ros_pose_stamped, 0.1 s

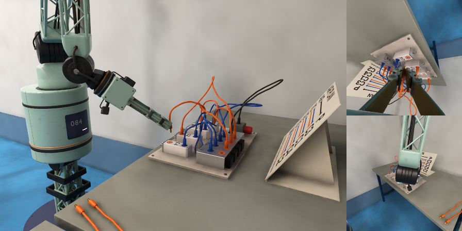R 627 -17 929, 54 58 -61, -77 64 -7, 11. Base. Camera 1077 -735 1208, -48 83 -29, 87 50 0
pose: {position: {x: 0.6271, y: -0.0169, z: 0.9290}, orientation: {x: -0.396, y: 0.804, z: 0.158, w: 0.414}}
gripper: {position: 0.0112}
base: {forward: 0.0000, left: 0.0000, turn_left: 0.000}

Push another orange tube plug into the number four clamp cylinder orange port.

pose: {position: {x: 0.6248, y: -0.0147, z: 0.9070}, orientation: {x: -0.391, y: 0.813, z: 0.178, w: 0.393}}
gripper: {position: 0.0004}
base: {forward: 0.0000, left: -0.0001, turn_left: 0.000}
